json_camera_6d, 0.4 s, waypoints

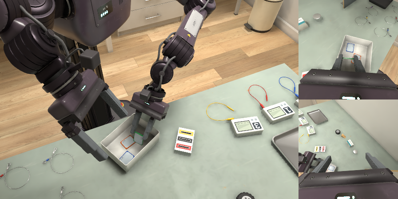R -76 64 495, 58 72 39, -24 61 -76, 110. L -31 106 788, -33 91 26, -86 -40 33, 35. Camera 761, -1 -62 -78
{"right": {"position": [-0.076, 0.064, 0.495], "rotation": [0.783, -0.345, -0.518, -0.236, 0.606, -0.760], "gripper": 0.110}, "left": {"position": [-0.031, 0.106, 0.788], "rotation": [-0.402, 0.111, -0.909, -0.855, -0.400, 0.329], "gripper": 0.035}}

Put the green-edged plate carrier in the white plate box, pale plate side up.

{"right": {"position": [-0.076, 0.064, 0.496], "rotation": [0.783, -0.345, -0.518, -0.236, 0.604, -0.761], "gripper": 0.110}, "left": {"position": [-0.025, 0.121, 0.815], "rotation": [-0.383, 0.047, -0.923, -0.854, -0.399, 0.334], "gripper": 0.032}}
